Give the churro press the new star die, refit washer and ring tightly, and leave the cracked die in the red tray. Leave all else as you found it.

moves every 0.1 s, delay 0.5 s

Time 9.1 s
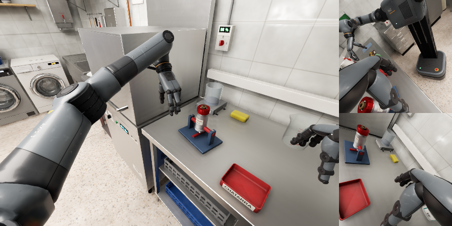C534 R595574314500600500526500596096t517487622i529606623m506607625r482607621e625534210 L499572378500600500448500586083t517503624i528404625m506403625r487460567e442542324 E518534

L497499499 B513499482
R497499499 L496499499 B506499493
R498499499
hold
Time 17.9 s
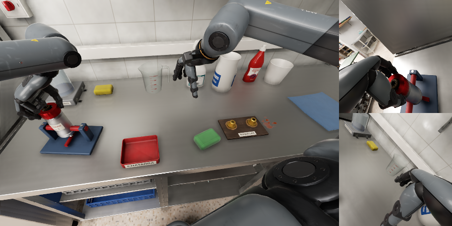C546 R515570358500600500456500590096t517487622i529606623m506607625r482607621e608531300 L399580336501600502578498563050t517487624i526421624m506421624r486457557e397520264 E476546

L499502500500530499500t499501500i500498500m500498500e497480482
L499500500500548499500t499502500i500498500m500498500
L501500498500557499500t499507500i501493500m500493500r500501503
L501500498501559499500t500505500m500493500r500501505
L500500500501559499500t500502500i500497500m500496500r500501505
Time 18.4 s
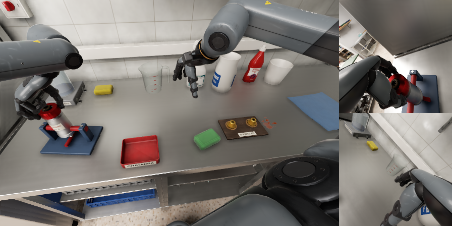C546 R515570358500600500456500590096t517487622i529606623m506607625r482607621e608531300 L399580336500600500584500555054t518490624i527419625m506419625r486457557e398517263 E476546

L501500500501559499500r500501505
L501500500500559499500r500501505e483509453
L501499500500558499500t500499500r500501504
L500499500501552499500
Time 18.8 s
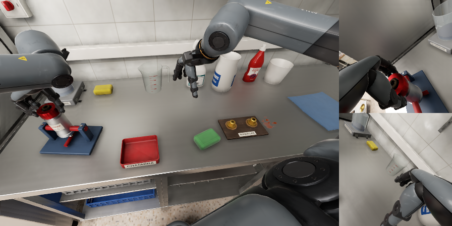C546 R515570358500600500456500590096t517487622i529606623m506607625r482607621e607531300 L399580336500600499599500490063t517494624i527414625m506415625r487458558e389514247 E476546

L499499500501546498500
L499499500501543498500
L499499500500541499500
L499499501500540499500e497510509
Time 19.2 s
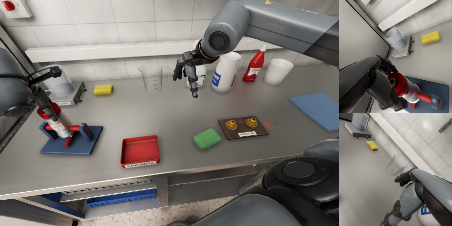C546 R515570358500600500456500590096t517487622i529606623m506607625r482607621e608531300 L399580336500600498546499411066t517495624i527413625m506412625r487459566e382518228 E476546

L500498501500542499500e495520516
L500499500500547499500e495528525
L499499500500551498500
L499499501499554498500
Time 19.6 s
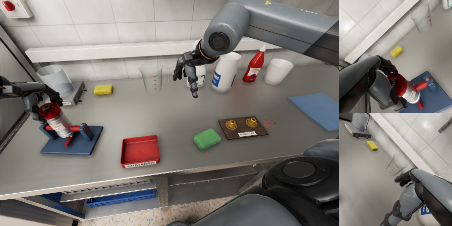C546 R515570358500600500456500590096t517487622i529606623m506607625r482607621e608531300 L399580335499600499481499402065t517494624i527413625m506412625r487459566e380520224 E476546

L500499501499557499500
L500499501499559499500
L500499501499555499500e527506555
L500500500499535500500
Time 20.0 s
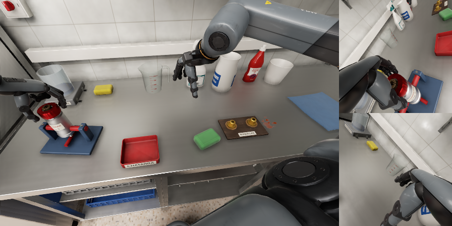C546 R515569358500600500456500590096t517487622i529606623m506607625r482607621e608531300 L399580336499600500423499436065t517494624i527413625m506412625r487459566e379530234 E476546

hold
hold
L499499498499500500500
hold
